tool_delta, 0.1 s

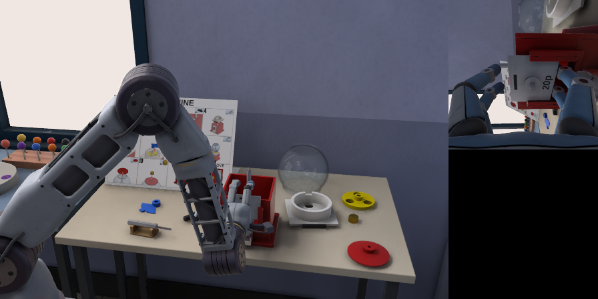R 44 601 1014, 21 3 98, 3 100 -3, 77, tips 18 -44 146, 18 49 146, -18 47 147, -18 -44 146. Base. Camera 728, -1 41 91, 100 1 0

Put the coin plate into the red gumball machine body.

R500501500500500500497t500500500i500498501m500501500r500500500
